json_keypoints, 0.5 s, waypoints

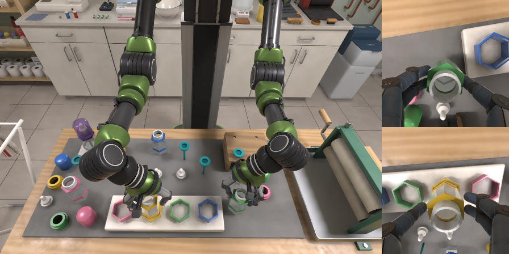R 738 -195 112, 0 0 -100, 2 -100 0, 59, tips 0 -39 145, 12 38 146, -12 38 146. L 709 83 86, 17 -4 -98, -25 -97 -1, 44, tips 0 30 144, 12 -31 146, -12 -31 146. Base. Camera 988 -83 734, -66 1 -75, 0 100 2
{"right": {"points": [737.3, -195.1, 232.2, 736.8, -155.7, 112.1, 738.2, -234.9, 112.2], "thumb": [0.0, -38.6, 144.7], "index": [11.5, 37.8, 146.3], "middle": [-11.5, 37.7, 146.3]}, "left": {"points": [688.2, 87.1, 204.5, 700.5, 51.6, 86.1, 716.5, 113.6, 86.5], "thumb": [0.0, 30.4, 144.5], "index": [11.5, -30.7, 146.3], "middle": [-11.5, -30.8, 146.3]}, "base": [0.0, 0.0, 0.000]}

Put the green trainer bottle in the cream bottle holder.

{"right": {"points": [737.0, -195.4, 255.1, 736.5, -155.3, 135.0, 738.0, -235.8, 135.2], "thumb": [0.0, -39.4, 145.7], "index": [11.5, 37.9, 146.3], "middle": [-11.5, 37.8, 146.3]}, "left": {"points": [688.7, 85.7, 224.5, 702.9, 57.3, 106.2, 715.2, 105.0, 106.5], "thumb": [0.0, 13.6, 139.6], "index": [11.5, -14.7, 142.3], "middle": [-11.5, -14.7, 142.3]}}
